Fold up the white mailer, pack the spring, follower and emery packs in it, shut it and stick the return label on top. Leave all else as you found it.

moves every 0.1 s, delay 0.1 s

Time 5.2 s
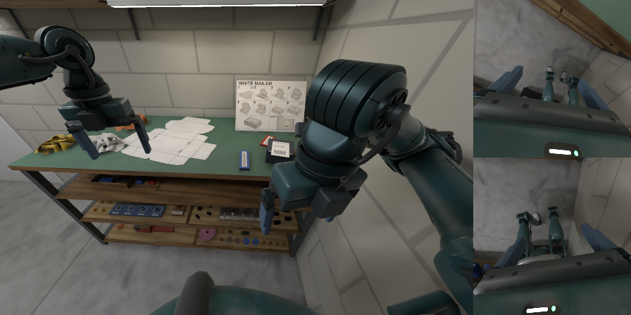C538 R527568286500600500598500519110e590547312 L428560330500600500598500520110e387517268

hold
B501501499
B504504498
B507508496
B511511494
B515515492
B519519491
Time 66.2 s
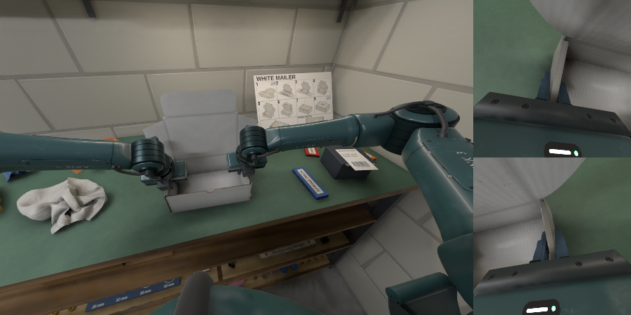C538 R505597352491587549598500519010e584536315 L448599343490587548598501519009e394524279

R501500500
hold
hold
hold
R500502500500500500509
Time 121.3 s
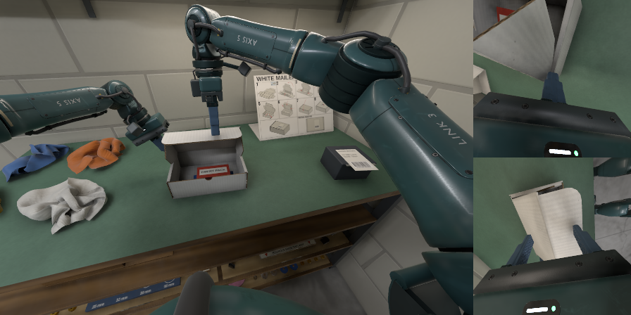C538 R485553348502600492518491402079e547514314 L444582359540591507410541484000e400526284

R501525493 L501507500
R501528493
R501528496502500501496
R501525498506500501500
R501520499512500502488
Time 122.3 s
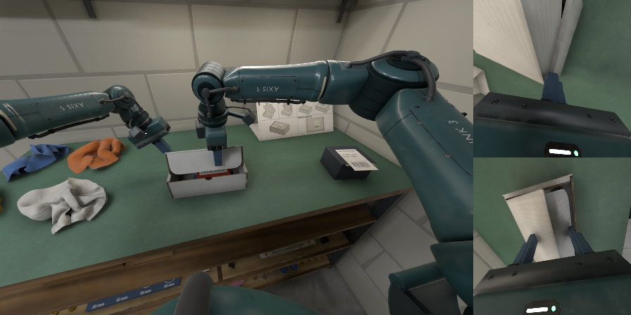C538 R485573344495596527517528405062e563517316 L444584360540591508410541484000e400527284

R501507496516500502497e504492496
R501506496513500502500e502495498
R500507496508500502497e501500500
R501507496501500500500e500501500
R501508494493500498514
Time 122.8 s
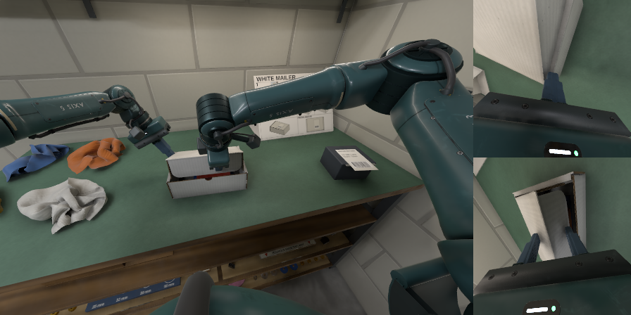C538 R486576342490584553514554417051e565514315 L444584360540591508410541484000e400527284

R501507493484500497500
R501506492479500496523
R502508490481499497500
R502511491486499498500
R502514494
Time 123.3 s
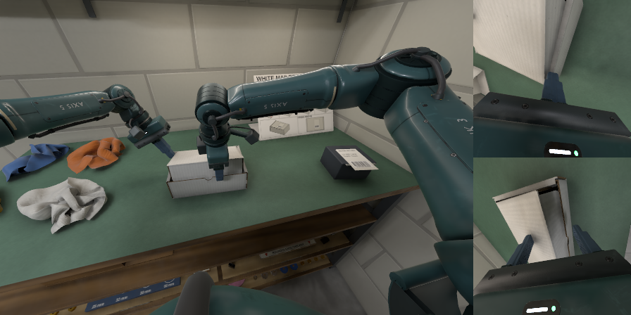C538 R486579338494595531516531406080e565517316 L444583360540591508410541484000e400527284

R501515497497500499500
R500515498
R500513499
R500510500
R500507501
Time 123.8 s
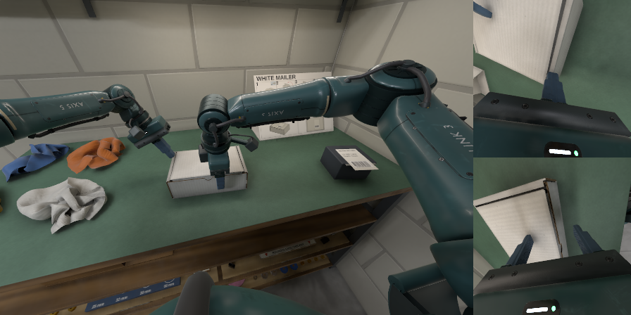C538 R487585336495597524517525405080e564521317 L444583360540591508410541484000e400527284

R500504501
hold
hold
R500487500 L496491499
R500472499 L492477499
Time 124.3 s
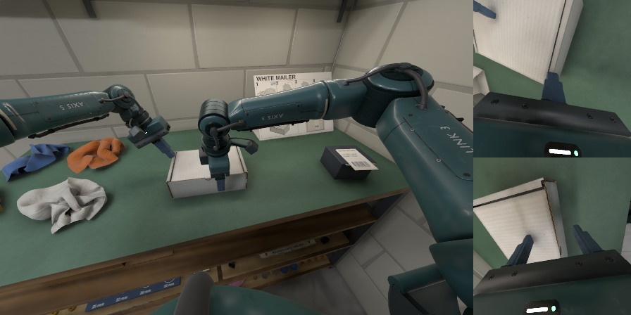C538 R487586336496597525517525405080e564521317 L444583359540591507410541484000e400527284

R500464498 L491466499
R502467496500500500460 L492469498
R509478497501501500460 L495482499
R517488497503501500460e517490494 L498494500
R531494497506501501468e531492491
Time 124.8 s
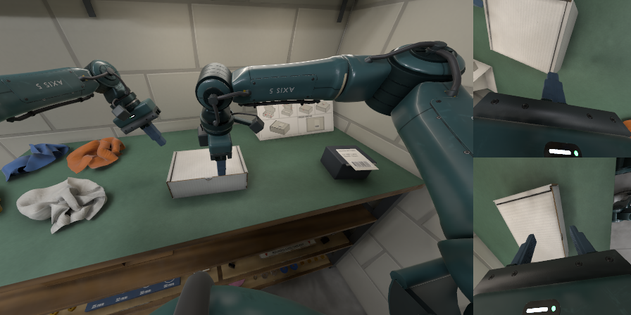C538 R490571334496597525516526405063e567515314 L440570359540591507410541484000e400522282

R544495498509501501500e545495486
R557495499511501501500
R566494500513502501500
R575495500515503502500
R580495499515503502500
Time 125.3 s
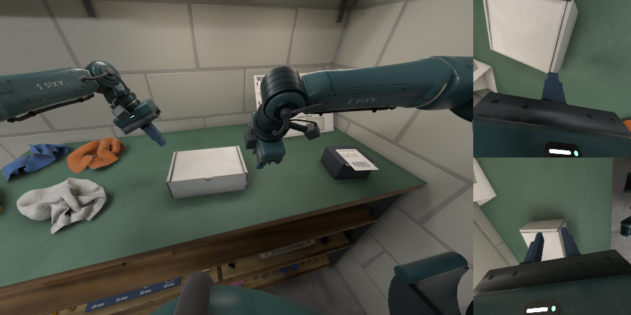C538 R518568334494589545513545412035e593514305 L440570359540591507410541484000e400522282

R581496498510502501500
R579497498504501501500
R574498498504500503500
R569498498507499504500
R567497499511499505500e516557421
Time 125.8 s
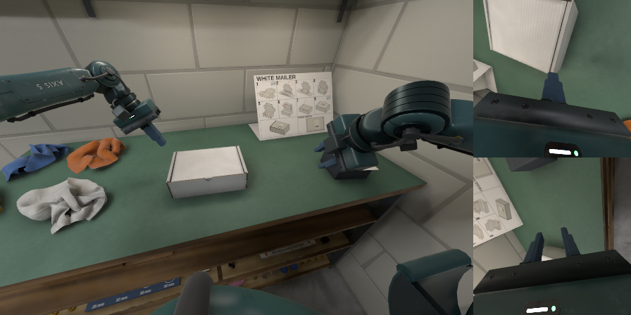C538 R560566332490580558509559420035e628536269 L440571359540591507410541484000e400522282

R568497501517501504500
R566496502522503501500
R561496500522507498500e482544438
R550496499518508497500e481533456
R534498499511506498500e486521474
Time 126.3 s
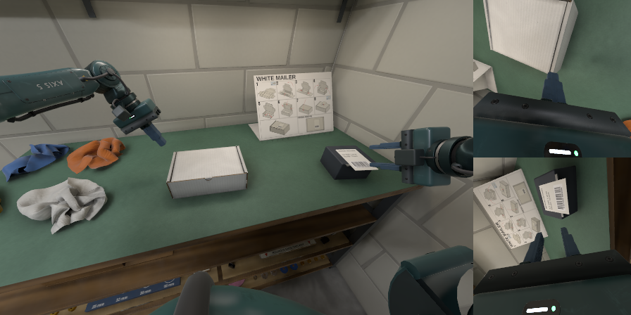C538 R594564333492556583503583444035e628565228 L440570359540591507410541484000e400522282

R519504498
R508516498501501500500
R502528498
R500534498e490509484
R500530499e492508487
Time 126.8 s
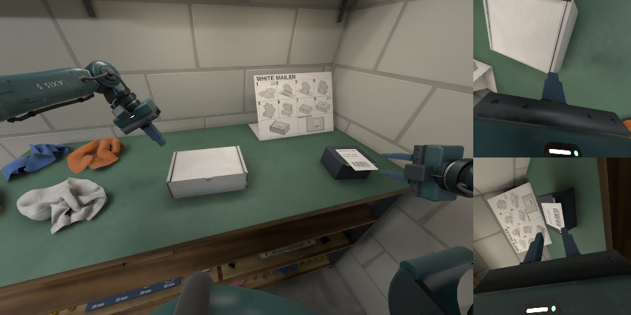C538 R602572332496550586503587450035e622572217 L440571359540591507410541484000e400522282

R500516499e495505494
R500505499500500500500
R499500500
hold
R500501502
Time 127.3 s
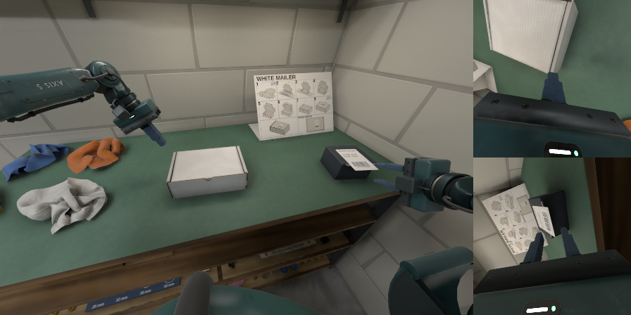C538 R601578331496550587502587450035e620575214 L440571359540591507410541484000e400522282

R502504507
R502506512
R502507514 L500500500
R502506515500501500500
R500503514
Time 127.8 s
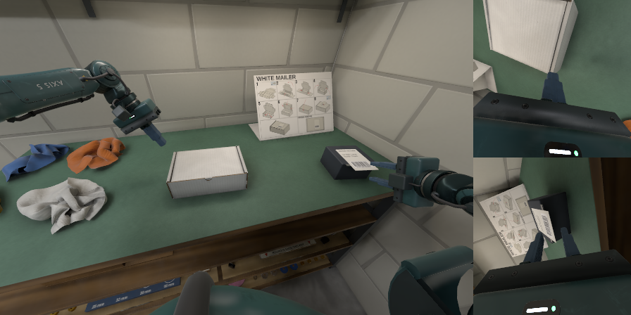C538 R602581336496550586502587450035e622574218 L440571359540591507410541484000e400522282

R499501513e505500514
R499501511
R500501508
R500500504
hold
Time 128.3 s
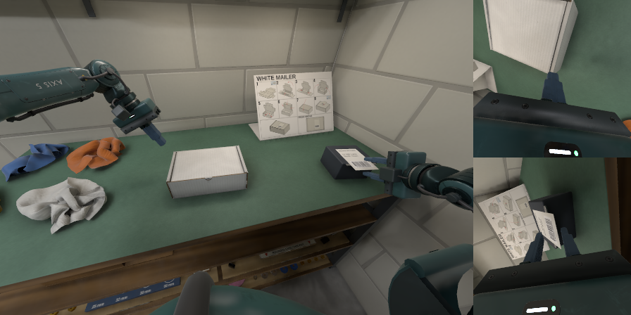C538 R602581342496550587502587450035e624573224 L440570359540591507410541484000e400522282

hold
R500500500500500500465
hold
hold
hold
hold
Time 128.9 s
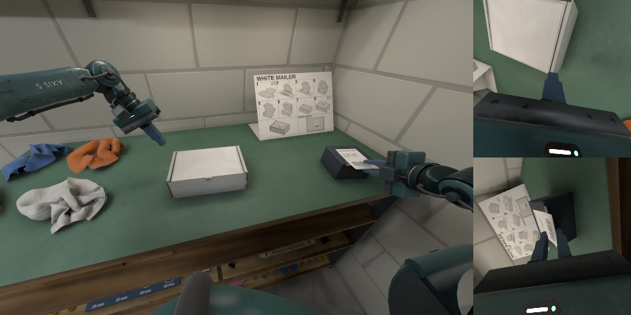C538 R602581343496550587502587450013e624573225 L440570359540591507410541484000e400522282

hold
hold
hold
R500501498
R500496498
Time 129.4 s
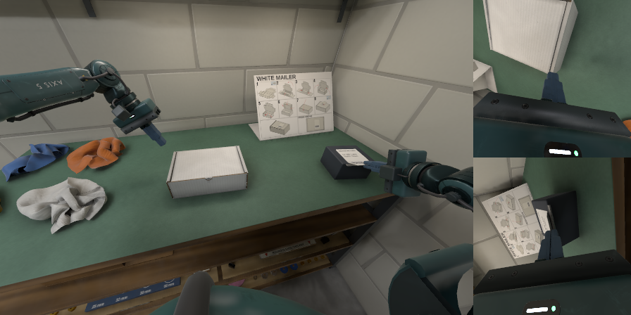C538 R602580343496548588502588452000e624573225 L440570359540591507410541484000e400522282

R500489497
R500483497
R500478497e502497506
R500473495e502497505
R500468491e502497504
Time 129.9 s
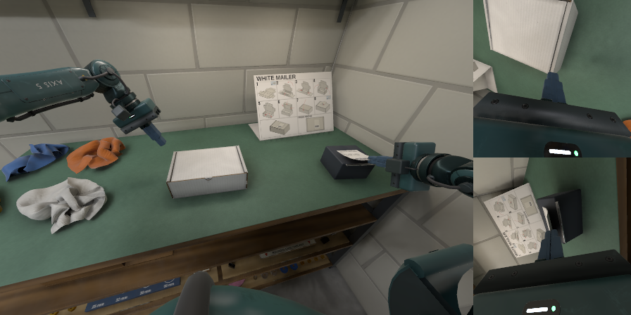C538 R602573342496550587502587450000e626571226 L440570359540591507410541484000e400522282

R501467488e502497504
R501471489e502497504
R500477492e502497505
R500487496
hold
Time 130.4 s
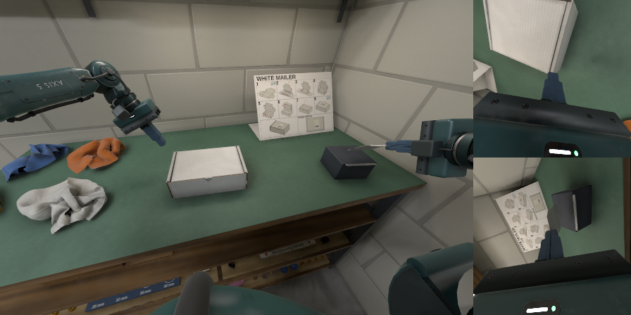C538 R602557337496550587502587450000e627570229 L440570359540591507410541484000e400522282

hold
hold
hold
R489500501 L503500500500500501500
R477501501499499500500 L506500499500500502500
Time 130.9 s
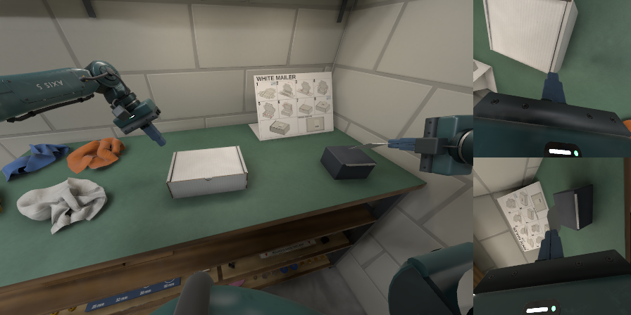C538 R602556336496550587502587450000e627569229 L440571359540591507410541484000e400522282

R466502502497496501500e506489516 L508500499500500503500
R459502502495494503500e507485523 L508500500
R452502503491492504500e509476533 L508500500499500502500
R447503502488491503500 L507500500499500502500
R442504502486493501500 L507500500500500502500
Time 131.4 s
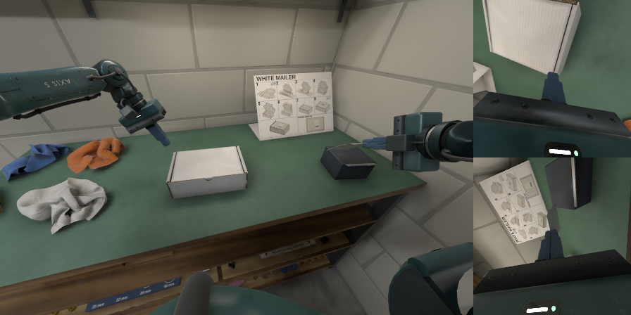C538 R584557337488556582503582443000e630562239 L444571358536593507408537484000e402520283

R440504503487497499500 L507500499500500502500
R438503504491502496500 L507500499500500502500
R439502504496506494500 L507500500499500502500
R438501506503506494500 L507500500499500502500
R435499508510505495500e444448568 L507500500500500502500
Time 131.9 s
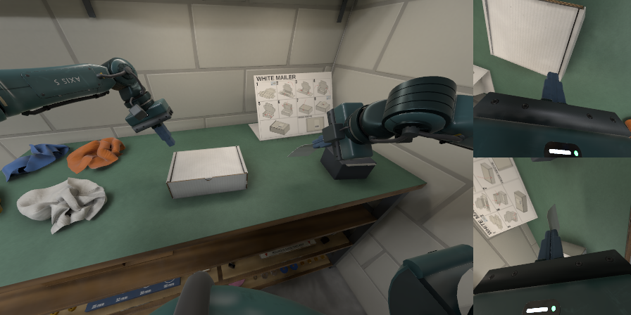C538 R551559339489571569507570429000e626532273 L448570358533594506407533484000e405519284

R433498508517501500500e439461558 L508500499500500502500
R433497508520496504500 L507500499500500502500
R434498506514495504500 L508499499500500502500
R437499505506496503500 L507500500499500502500
R440500505502497502500e442491525 L507500500499500502500
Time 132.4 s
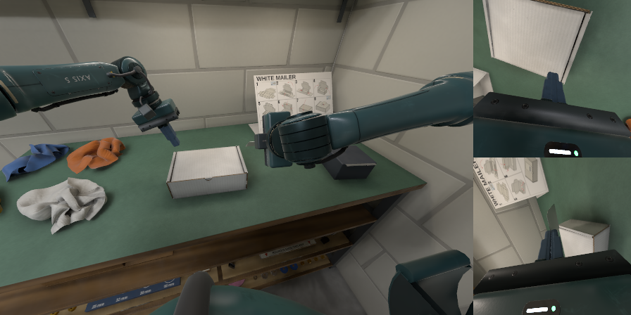C538 R516559343490552585507585449000e595514303 L452570358529596506406530483000e407518285

R446501505501497501500e446493517 L508500500500500502500
R453501504 L507499499500500502500
R460501503500498500500 L507500499500500502500
R467500503 L507500500500501502500
R474501502 L508500500499501502500
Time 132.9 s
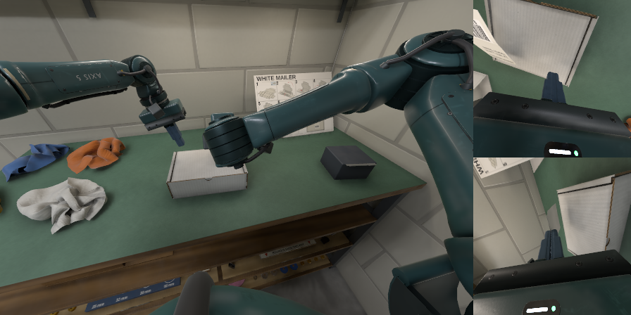C538 R488560346486550585508587451000e567512313 L456570358525597505405526483000e411516287

R486509501500499500500 L509500501
R496517500 L511501501
R500519499 L515503502e511498504
R500517498 L520504503
R501516495 L524506505
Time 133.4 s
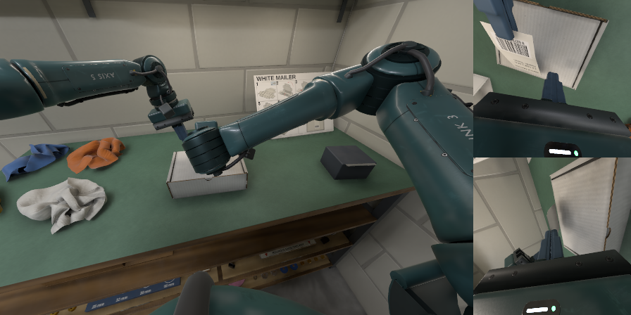C538 R481565346485550585508587451000e559515315 L462571358524597504404524484000e416516289

R502516491 L527508505
R502517490 L525510504
R502518491 L522511503
R501517494e494507502 L516514503
R501515496e494505501 L510515503
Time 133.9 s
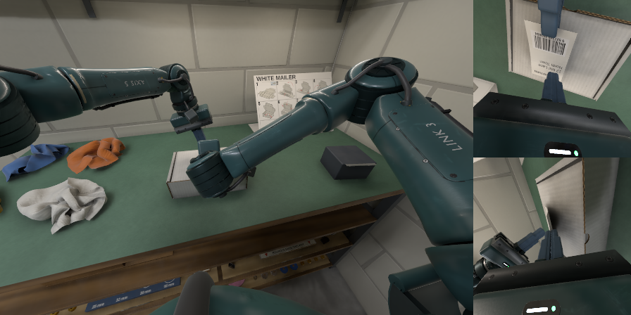C538 R481574342485550585508587451000e557520317 L475575360524597504404524484000e426519293

R500512497 L505515501
R500508498500500500515 L502514500
R500504499 L500511500
L500508500
R500500500 L499506500
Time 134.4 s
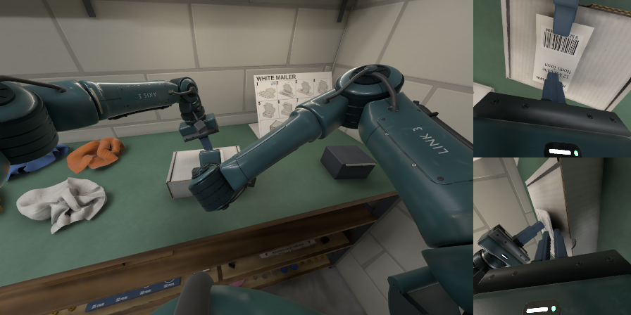C538 R482580340485550585508587451013e555522318 L478582361524597504404524484000e427522294

hold
hold
hold
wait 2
R500500501
hold
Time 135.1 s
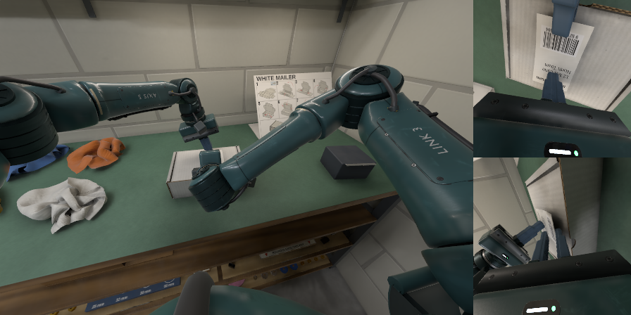C538 R482580340485550585508587451015e555522318 L478582361524597505404524484000e427522294

R500500501
hold
hold
R501500493
R502500485
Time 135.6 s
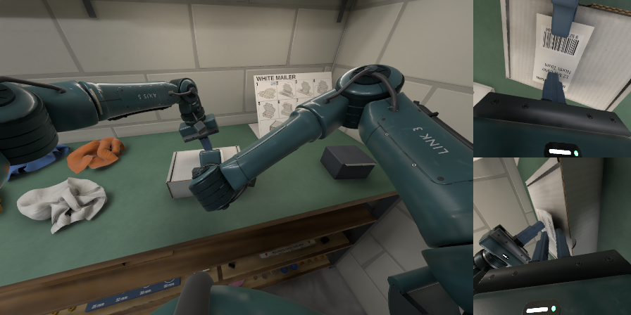C538 R482580341485550585508587451015e555522318 L478582361524597505404524484000e427522294

R503498481
R505493481500500500525
R512483485
R521475492500500500540 L499504499
R532477503499500499540 L500495498
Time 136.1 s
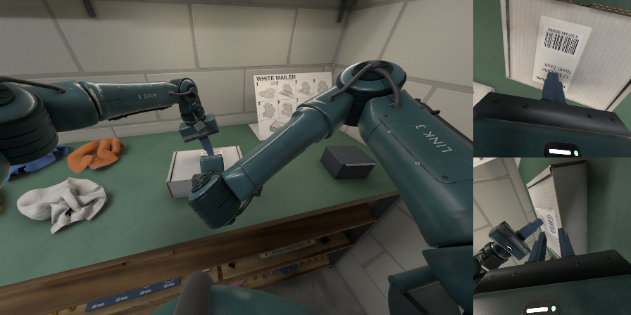C538 R485576332485550585508587451029e555520317 L478582361524597504404524484000e427522294

R539483514500500500533 L500487494
R547488523500501500500e562494484 L503486484
R552490528 L504493476
R552492531500500500500 L503506480
R550494531 L502515490
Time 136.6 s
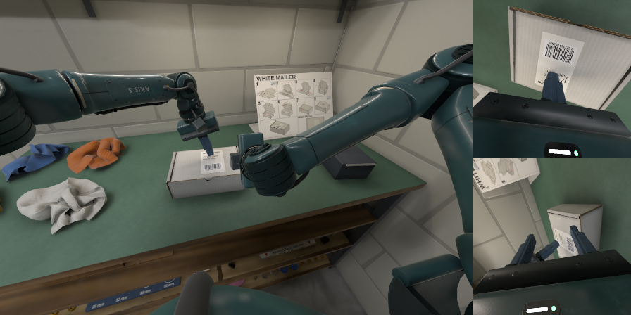C538 R507566340485550585508587451071e585515309 L479578355524597504404524484000e423517292

R542495527 L501515497
R532496520e532509476 L500508499
R517497511 L500495497
L500486493
R500500500 L502486484
